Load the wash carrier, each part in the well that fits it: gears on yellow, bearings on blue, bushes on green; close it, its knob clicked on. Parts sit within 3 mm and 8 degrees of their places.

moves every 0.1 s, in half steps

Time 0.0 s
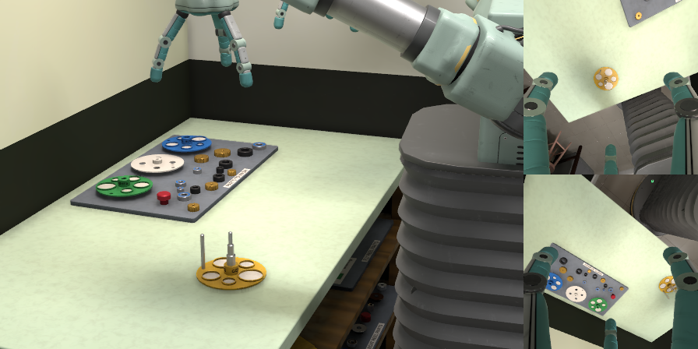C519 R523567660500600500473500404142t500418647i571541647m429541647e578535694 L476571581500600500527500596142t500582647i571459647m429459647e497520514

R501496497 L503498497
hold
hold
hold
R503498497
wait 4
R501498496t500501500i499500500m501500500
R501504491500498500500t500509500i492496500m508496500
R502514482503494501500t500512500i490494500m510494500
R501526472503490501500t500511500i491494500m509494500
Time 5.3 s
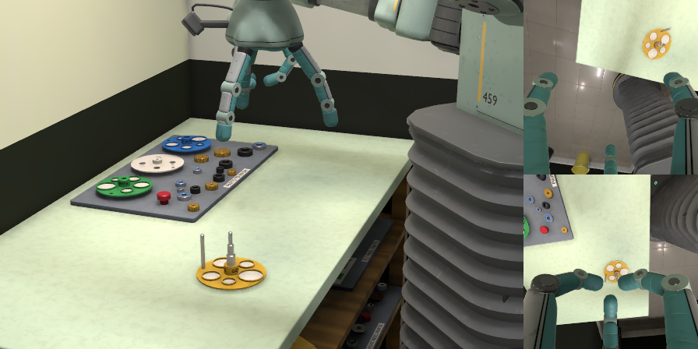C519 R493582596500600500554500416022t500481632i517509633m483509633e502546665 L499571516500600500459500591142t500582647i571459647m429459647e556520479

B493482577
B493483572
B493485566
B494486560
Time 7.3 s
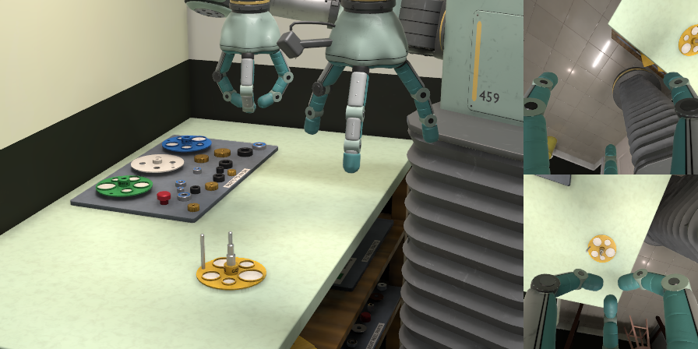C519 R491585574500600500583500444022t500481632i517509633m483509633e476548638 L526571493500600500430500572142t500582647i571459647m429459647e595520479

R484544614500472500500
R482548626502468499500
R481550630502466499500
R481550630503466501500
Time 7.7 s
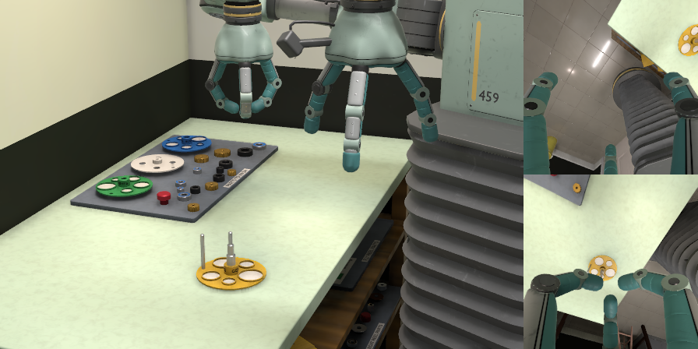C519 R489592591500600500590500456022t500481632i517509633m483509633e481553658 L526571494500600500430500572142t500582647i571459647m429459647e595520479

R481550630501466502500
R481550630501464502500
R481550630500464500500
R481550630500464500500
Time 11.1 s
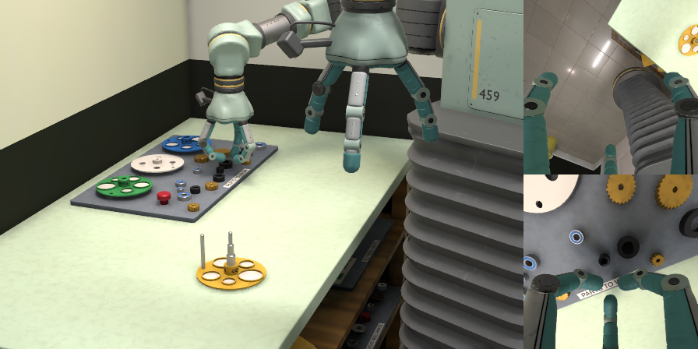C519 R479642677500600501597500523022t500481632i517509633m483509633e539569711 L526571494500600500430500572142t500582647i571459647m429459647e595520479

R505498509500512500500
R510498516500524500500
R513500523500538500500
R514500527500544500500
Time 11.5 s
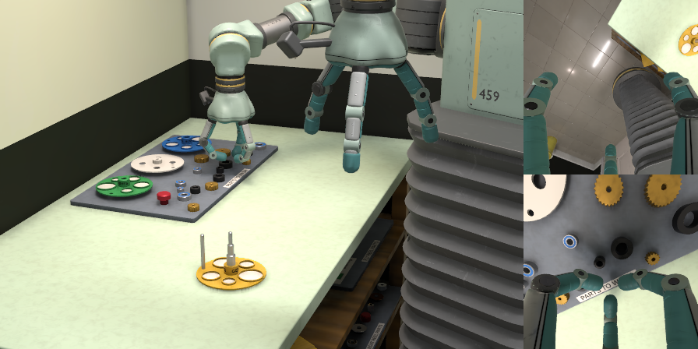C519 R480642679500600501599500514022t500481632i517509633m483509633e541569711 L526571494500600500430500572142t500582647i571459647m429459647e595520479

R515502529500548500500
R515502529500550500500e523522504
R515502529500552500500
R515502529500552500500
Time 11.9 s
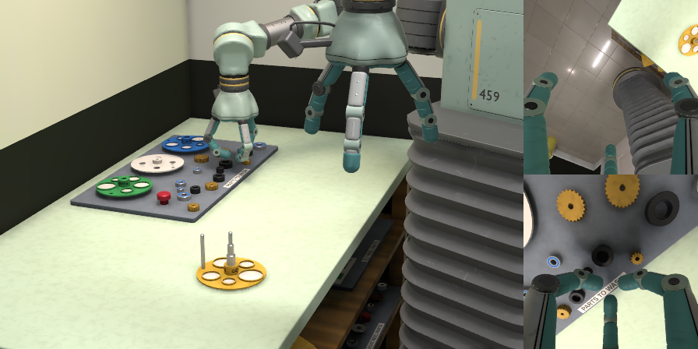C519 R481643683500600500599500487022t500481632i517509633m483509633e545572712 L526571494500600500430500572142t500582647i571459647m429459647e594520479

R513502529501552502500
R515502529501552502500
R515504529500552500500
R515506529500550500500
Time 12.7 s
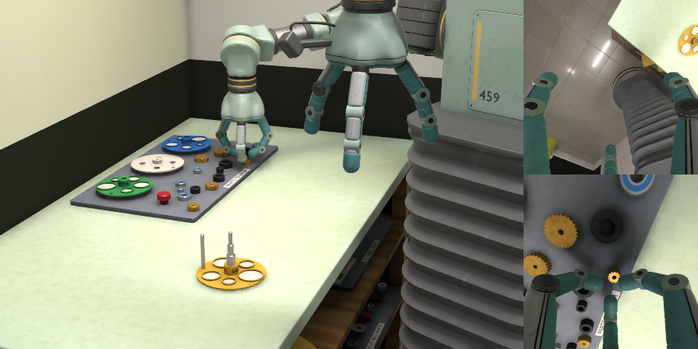C519 R485646691500600500582500443022t500481632i517509633m483509633e552577713 L526571494500600500430500572142t500582647i571459647m429459647e594520479

R503518503
R503514501t500505500i496498500m504498500
R503512501m505498500
R503512501t500505500i502502502m505498500
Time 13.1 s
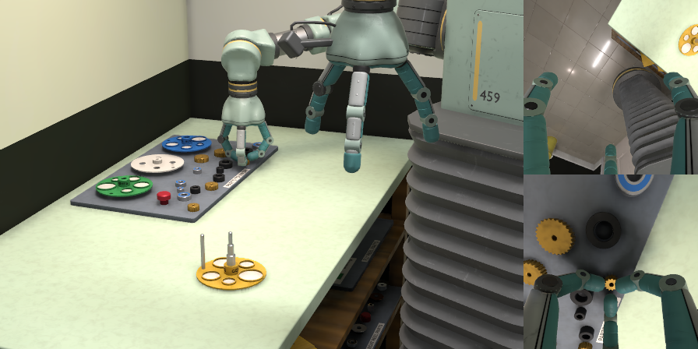C519 R485648692500600500581500442017t500483633i513507630m485508633e552578713 L526571494500600500430500572142t500582647i571459647m429459647e594520479

Rt500499500m505498500
Rt500501499i500500502m503498498
Rt500502499i499499502m503498497
R504504499
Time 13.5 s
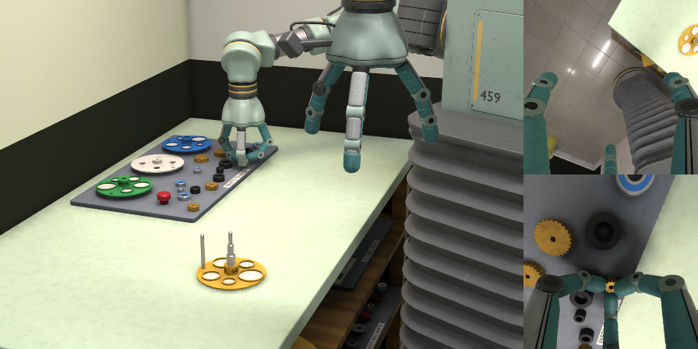C519 R485649692500600500581500442010t500485632i511507627m490506631e551578712 L526571494500600500430500572142t500582647i571459647m429459647e594520479

R504492499t500503499i499499503
R502478493
R502458471500498500500i499499502
R502442442t500503499i498499501m502498499
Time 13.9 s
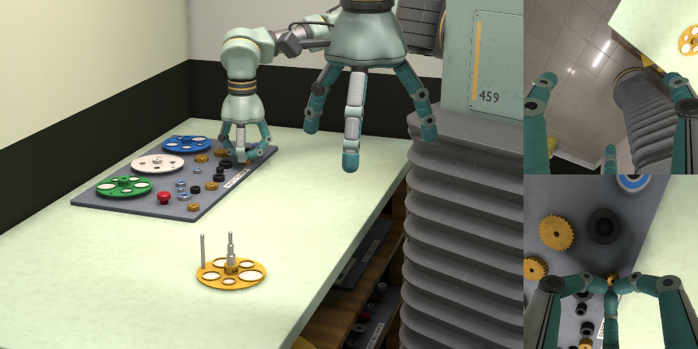C519 R485647691501600500581500442008t500487631i510506630m491505630e551577713 L526572494500600500430500572142t500582647i571459647m429459647e594520479

R504438405501494502500t500503499i497498499m503498499e464488494
R504448377500492500500t500501502i500500503m499501503
R504464382t500500501i500500501m500500501
R502480418t500499502i502501503m498501503
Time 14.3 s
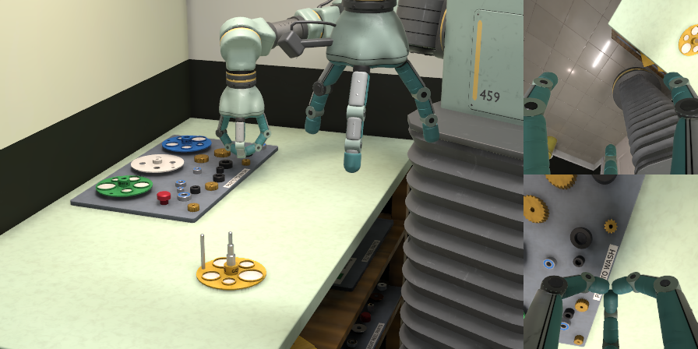C519 R485639675500600501583500445005t500489632i509505632m492505631e545575712 L526571493500600500430500572142t500582647i571459647m429459647e595520479

Ri500500501
Rm499501501
hold
hold
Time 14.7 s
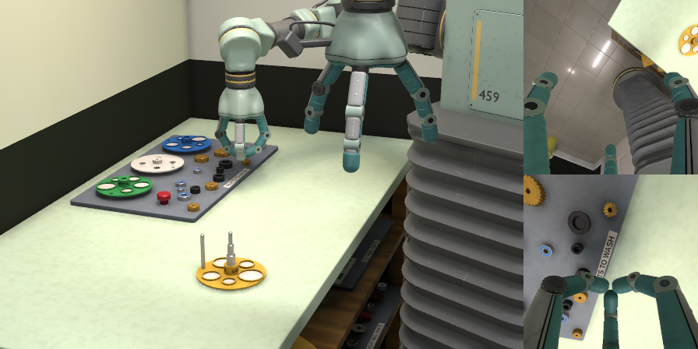C519 R485638670500600500583500445006t500489633i509505633m491505633e542575711 L526571494500600500430500572142t500582647i571459647m429459647e594520479

R502496499
R501498504t500495500i505503500m495503500
R503500514t500492500i507504500m493504500
R503504533501502502500
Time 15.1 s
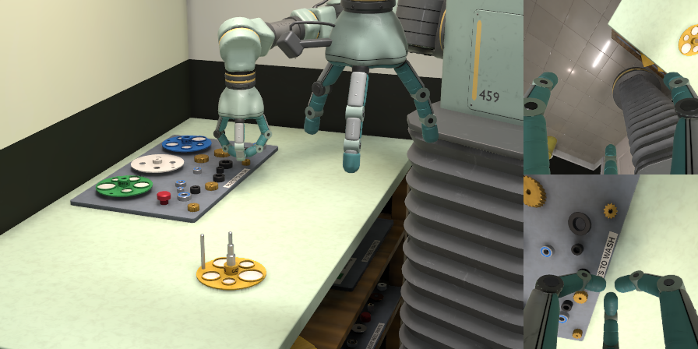C519 R485638670500600500584500445014t500485633i513507632m487507632e542575711 L526571494500600500430500572142t500582647i571459647m429459647e594520479

R503510561
R503516584501504502500
R502520599500504500500
R503518597500504500500e537502508
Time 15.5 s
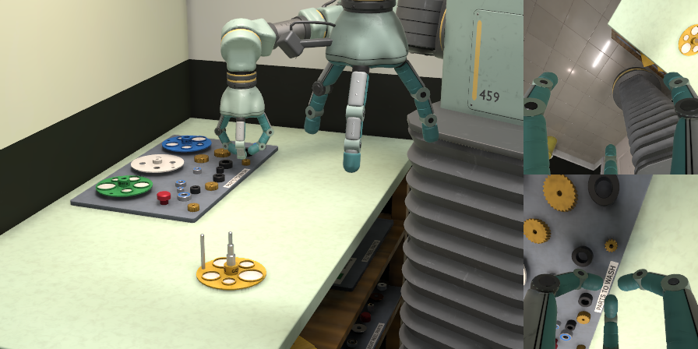C519 R485640681500600500583500444022t500481633i516509633m484510633e548575712 L526571494500600500430500572142t500582647i571459647m429459647e594520479

R502514576500504500500e527506505
R502508552
R502504529
hold
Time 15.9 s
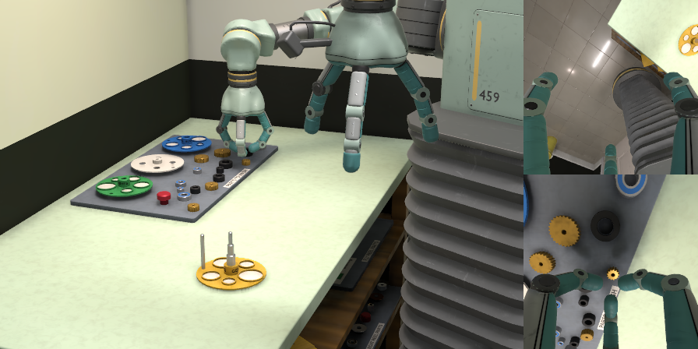C519 R485643691500600500582500442022t500480633i516509633m484510633e552575713 L526571494500600500430500572142t500582647i571459647m429459647e594520479

hold
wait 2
R503504503
R506514504
R506522506
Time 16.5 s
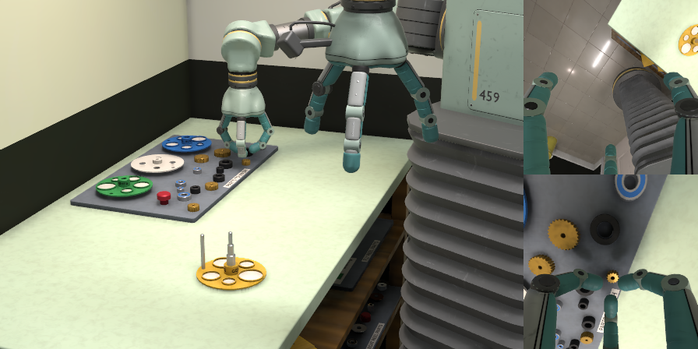C519 R485644692500600500582500442022t500480633i516509633m484510633e552576713 L526571494500600500430500572142t500582647i571459647m429459647e594520479

R508528505
R506526504
R504522501t500505500i496498500m504498500
R502516499t500506500m504497500
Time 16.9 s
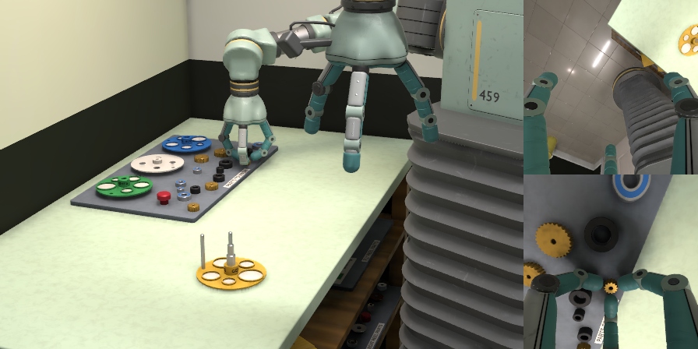C519 R486648693500600500582500442022t500481633i516509633m484510633e553578713 L526571494500600500430500572142t500582647i571459647m429459647e594520479

R502510499i496497500m504497500
Rt500504500i496497500m504497500
Rt500501499i497498498m503498498
Rt500504497i493496495m507496495
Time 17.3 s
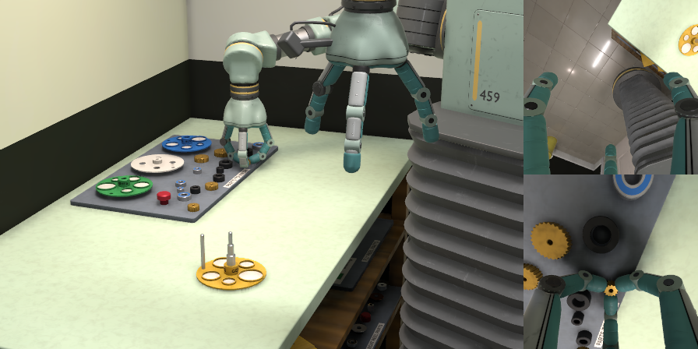C519 R486649693500600500582500442013t500486633i513507633m487507633e552578713 L526571494500600500430500572142t500582647i571459647m429459647e594520479

R503498501t500506495i490495492m510495492
R502488499i491495493m509495493
R502472495
R502452470e492486501
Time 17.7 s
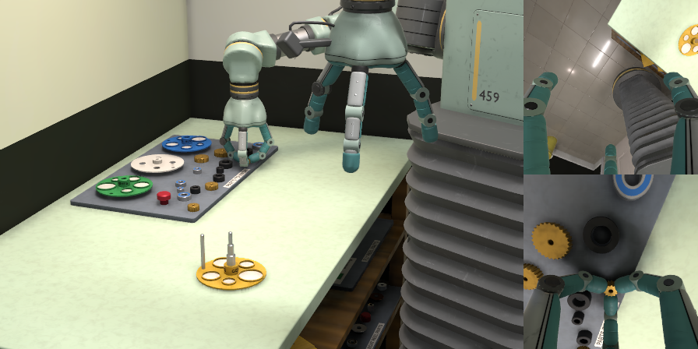C519 R486648693500600500582500442012t500486632i512507632m488507632e553577713 L526571494500600500430500572142t500582647i571459647m429459647e594520479

R502438442500498500500e480486499
R501438404500496500500e462488495
R502450378500494500500
R502464359500492500500
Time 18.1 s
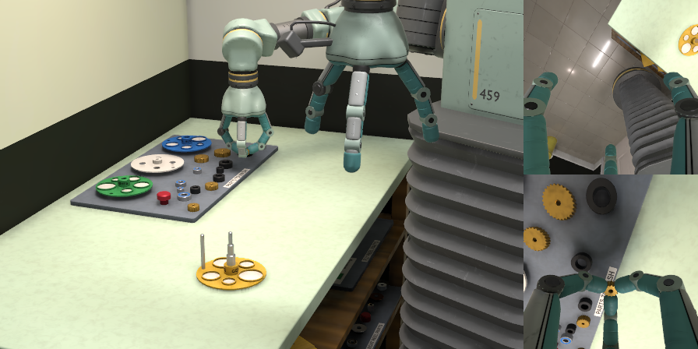C519 R486640681500600500582500443012t500486632i512507632m488507632e548575712 L526571494500600500430500572142t500582647i571459647m429459647e594520479

R501472351500490500500
R502476348500490500500e396502465
R502478348498490501500
R502478348498490501500
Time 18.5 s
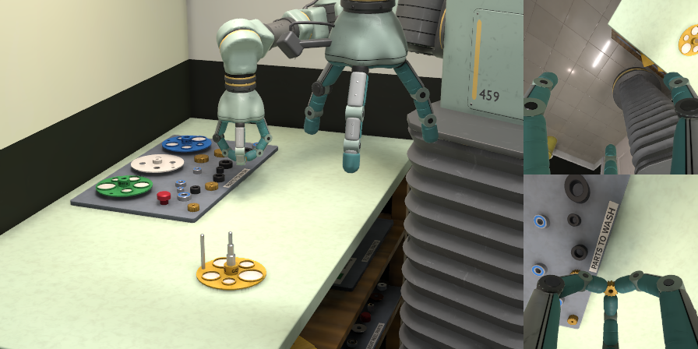C519 R485636657500600501585501448012t500486632i512507632m488507632e533575708 L526572494500600500430500572142t500582647i571459647m429459647e594520479

R502478348498488501500
R502478348500488500500
R502480348500488500500
R502478348500488500500
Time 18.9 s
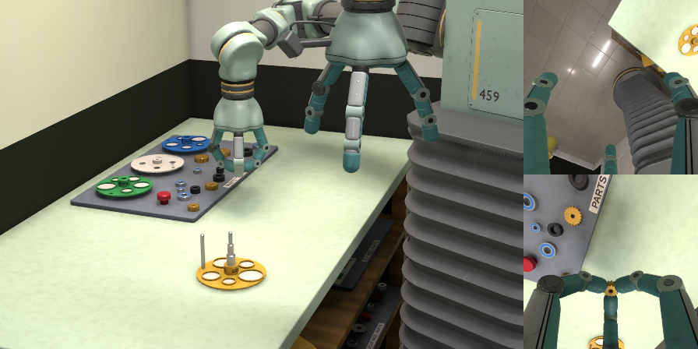C519 R484634633500600501588501453012t500486632i512507632m488507632e512571697 L526571494500600500430500572142t500582647i571459647m429459647e595520479

R502478348500490500500
R504478347497490499500
R504480347497490499500
R504480347497488499500
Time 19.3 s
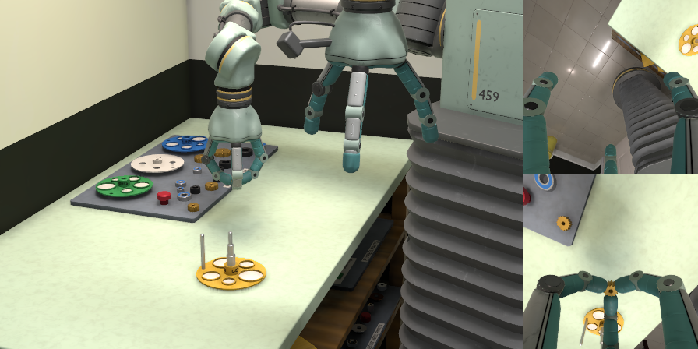C519 R483631609500600501591501459012t500486632i512507632m488507632e492559678 L526571494500600500430500572142t500582647i571459647m429459647e595520479

R503480346498488501500
R503480346498490501500
R503482346498490501500
R503488346498490501500
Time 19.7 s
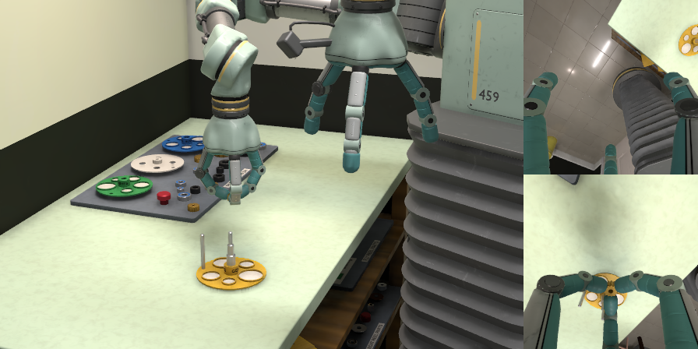C519 R483628585500600501593501464012t500486632i512507632m488507632e480552653 L526571494500600500430500572142t500582647i571459647m429459647e595520479

R503500350500490500500
R503526363500492500500
R503552384
R503576420
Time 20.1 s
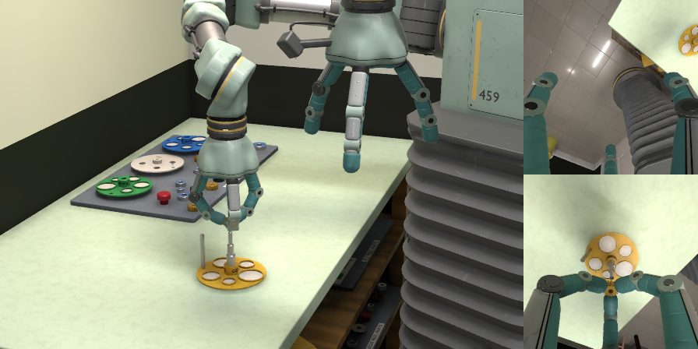C519 R482630566500600501595501468012t500486632i512507632m488507632e475552630 L526571494500600500430500572142t500582647i571459647m429459647e595520479

R503586454498498501500
R502576482
R502558495
R502532499498500501500
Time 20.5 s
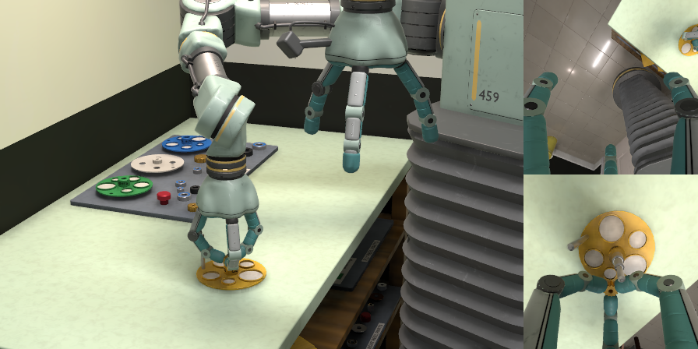C519 R482644558500600501595500469012t500486632i512507632m488507632e474559623 L526571494500600500430500572142t500582647i571459647m429459647e595520479

hold
hold
Ri492494494m509496494
R503498501
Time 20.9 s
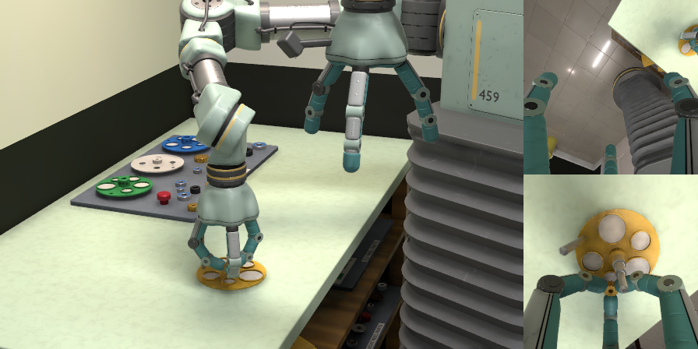C519 R482646557500600500595500469012t500486632i512507632m488507632e474561622 L526571494500600500430500572142t500582647i571459647m429459647e595520479

hold
hold
R503502501
R502508499
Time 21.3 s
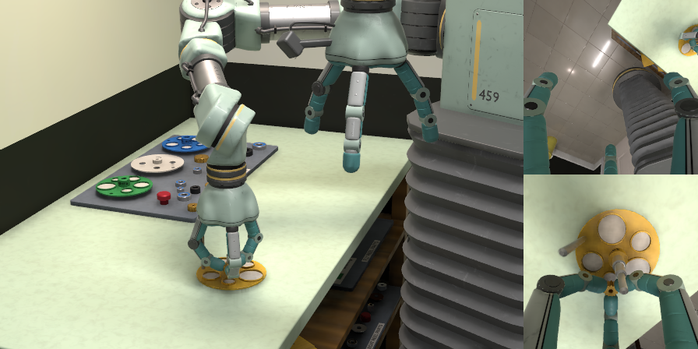C519 R482646558500600500595500469012t500486632i513507632m488507632e474561623 L526571494500600500430500572142t500582647i571459647m429459647e595520479

R502514499
R502516499e500506487
R502514499
R502512499t500504498i493496496m507497496
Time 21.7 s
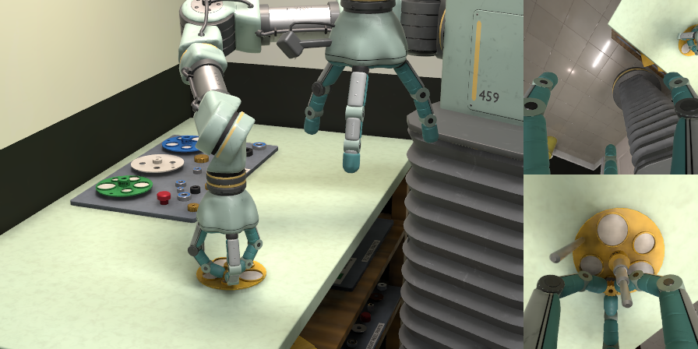C519 R482649557500600500595500469012t500486632i513507632m488507632e474562622 L526571494500600500430500572142t500582647i571459647m429459647e595520479

R502506499t500501499i498499499m502499499
R504504501t500499500i501500500m499500500
Rt500498500i502501500m498501500
Rt500497500i503501500m497502500
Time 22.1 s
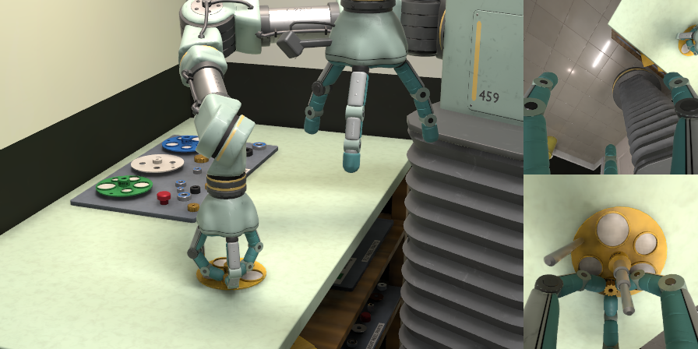C519 R482650557500600500595500469016t500484632i514508632m486508632e474562621 L526571494500600500430500572142t500582647i571459647m429459647e595520479

hold
R502496499i501501500
R502486499t500499500i501501500m498501500
R503472501t500499500i501501500
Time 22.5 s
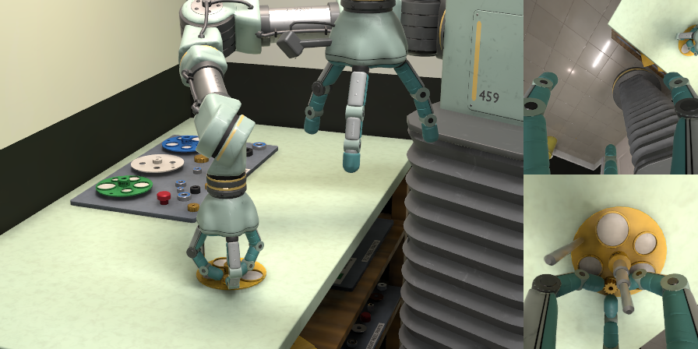C519 R482649557500600500595500469020t500482632i516508632m484509632e474562621 L526571494500600500430500572142t500582647i571459647m429459647e595520479

R503444501i501501500
R503420501
R500404506
R499402515
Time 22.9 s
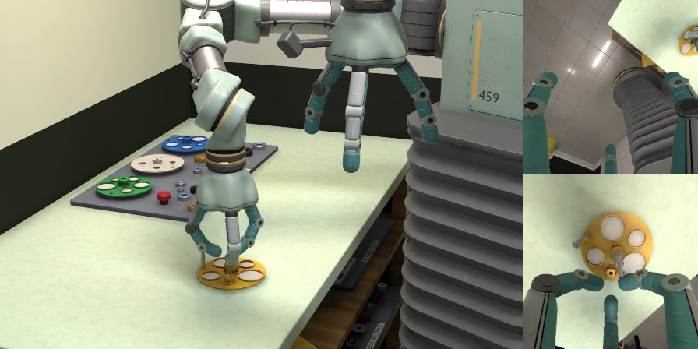C519 R482638558500600500595500469022t500481632i517509632m483510632e474557623 L526571494500600500430500572142t500582647i571459647m429459647e595520479

R490420544500498500500
R482446573t500497500i502501500m498501500
R474478603500496500500
R468500622500494500500
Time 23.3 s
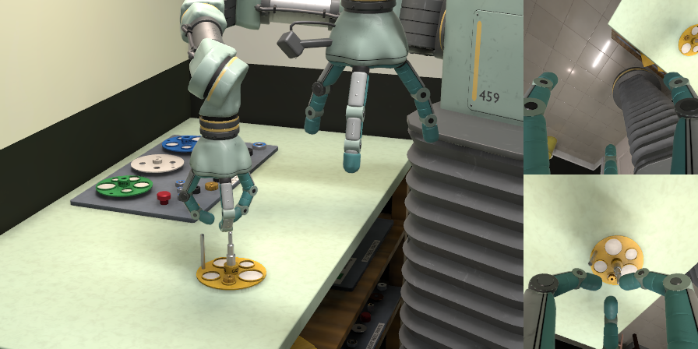C519 R479630569500600500595500470026t500479632i518510632m482511632e475552635 L526571494500600500430500572142t500582647i571459647m429459647e595520479

R465516632500492500500e523510621
R464524634500490500500
R466526634500488500500
R466526634502488499500
